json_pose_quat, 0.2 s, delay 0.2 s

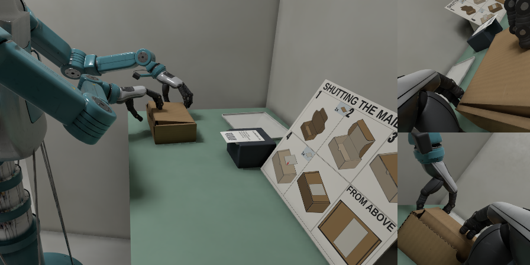R 471 71 71, 52 16 -84, 85 4 53, 60, tips 15 10 125, 21 84 125, 4 86 125. L 600 166 51, 19 -17 -97, -73 63 -26, 58, tips 15 -9 124, 22 -81 125, 4 -84 125. Base. Camera 298 -1008 476, 29 87 -40, 95 -30 4
{"right": {"position": [0.471, 0.071, 0.071], "rotation": [0.144, 0.648, 0.708, 0.242], "gripper": 0.060, "thumb": [0.015, 0.010, 0.125], "index": [0.021, 0.084, 0.125], "middle": [0.004, 0.086, 0.125]}, "left": {"position": [0.600, 0.166, 0.051], "rotation": [0.054, -0.411, 0.902, -0.118], "gripper": 0.058, "thumb": [0.015, -0.009, 0.124], "index": [0.022, -0.081, 0.125], "middle": [0.004, -0.084, 0.125]}, "base": [0.000, 0.000, 0.000]}

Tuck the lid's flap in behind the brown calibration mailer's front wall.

{"right": {"position": [0.468, 0.072, 0.058], "rotation": [0.127, 0.654, 0.710, 0.228], "gripper": 0.068, "thumb": [0.015, 0.006, 0.125], "index": [0.021, 0.088, 0.126], "middle": [0.005, 0.089, 0.125]}, "left": {"gripper": 0.060, "index": [0.021, -0.084, 0.125]}}
